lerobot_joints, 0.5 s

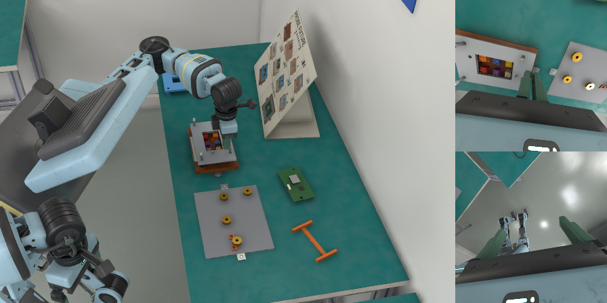R joints 29 131 36 121 142 -91 46, 328 -281 347, 0 0 -100, 0 -100 0, 110. L joints 120 85 -85 117 92 -94 60, 406 444 110, 0 0 -100, 47 -88 1, 6. Torso joints 362. Base. Camera 785 -789 1337, -21 68 -70, 96 29 0
{"right_j1.pos": 28.6, "right_j2.pos": 131.4, "right_j3.pos": 36.3, "right_j4.pos": 121.1, "right_j5.pos": 141.6, "right_j6.pos": -91.0, "right_j7.pos": 46.3, "right_grip.pos": 100, "left_j1.pos": 120.1, "left_j2.pos": 85.3, "left_j3.pos": -85.4, "left_j4.pos": 117.1, "left_j5.pos": 92.1, "left_j6.pos": -93.7, "left_j7.pos": 59.7, "left_grip.pos": 6, "t1.pos": 362.4, "forward.pos": 0.0, "left.pos": 0.0, "turn_left.pos": 0.0}

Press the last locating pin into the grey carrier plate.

{"right_j1.pos": 28.4, "right_j2.pos": 131.3, "right_j3.pos": 36.5, "right_j4.pos": 121.1, "right_j5.pos": 141.5, "right_j6.pos": -91.1, "right_j7.pos": 46.4, "right_grip.pos": 100, "left_j1.pos": 124.6, "left_j2.pos": 100.7, "left_j3.pos": -89.3, "left_j4.pos": 113.8, "left_j5.pos": 91.4, "left_j6.pos": -94.9, "left_j7.pos": 41.0, "left_grip.pos": 0, "t1.pos": 362.5, "forward.pos": 0.0, "left.pos": 0.0, "turn_left.pos": 0.0}
